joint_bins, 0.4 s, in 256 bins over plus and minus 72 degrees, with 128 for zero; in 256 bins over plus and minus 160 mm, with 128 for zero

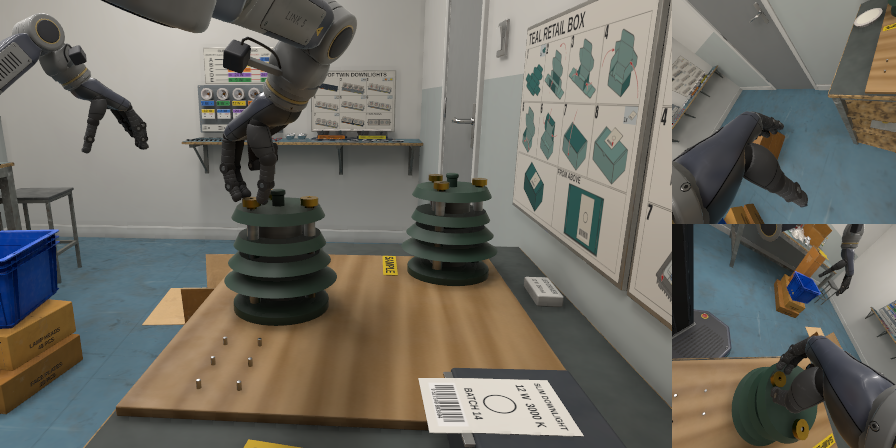R joints 69 67 -95 90 103 -75 -77, 408 -228 194, 0 0 -100, -7 100 0, 27, tips 15 26 124, 23 68 126, 7 68 125, -10 40 66, -22 39 59. L joints 17 9 1 118 11 -92 -15, 436 273 224, 0 0 -100, -100 0 0, 96, tips 15 12 123, 21 -106 124, 4 -106 125, -13 -107 122, -28 -104 102. Torso joints 693. Base. Camera 1 -786 321, 69 68 -25, 70 -72 0

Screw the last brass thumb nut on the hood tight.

96 140 125 104 138 94 65 72 128 128 128 128 128 128 128 128 128 128 128 128 128 128 128 128 128 128 128 128 128 128 255 128 128 128 128 128 128 128 128 128 128 128 128 128 128 128 127 128 128 128
